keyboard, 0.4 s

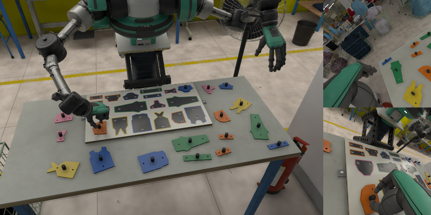R -262 750 722, 0 100 -1, 49 1 87, 9, tips 15 29 124, 15 63 126, 7 45 63, -10 41 57, -22 41 52. L 424 556 890, -1 100 0, -26 -1 96, 96, tips 15 12 123, 21 -106 124, 4 -106 125, -12 -107 122, -28 -104 102. Base. Camera 783, 0 68 74, 100 0 0

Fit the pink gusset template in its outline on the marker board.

R> a60 r18 s14 z3 middle 0 -1 7 ring 0 -1 6 little 1 -3 6
